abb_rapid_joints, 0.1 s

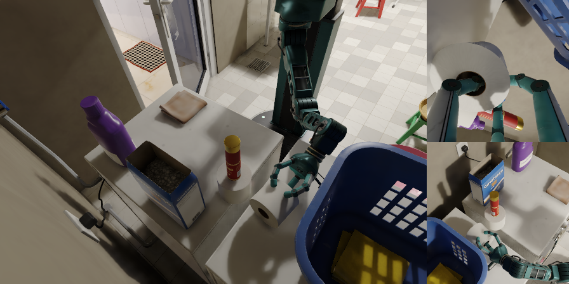R joints -41 62 66 -36 -90 37, 723 321 98, 99 -15 0, 0 1 100, 37, tips 0 -29 152, 23 13 151, -22 13 151. Torso joints 381. Camera 1070 430 782, -43 -44 -79, -63 77 -9
MoveAbsJ [-40.6,62.1,65.5,-35.5,-90.0,36.6], vmax, fine, tool0;
g_MoveTo 37.3;
Set_thumb [0.0,-29.3,151.5];
Set_index [22.7,13.1,151.3];
Set_middle [-21.9,12.7,151.4];
Set_torso [381.4];

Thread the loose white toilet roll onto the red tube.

MoveAbsJ [-40.6,62.0,65.7,-35.5,-90.0,36.5], vmax, fine, tool0;
g_MoveTo 20.7;
Set_thumb [0.0,-22.7,149.4];
Set_index [15.9,9.4,149.0];
Set_middle [-14.9,8.8,148.8];
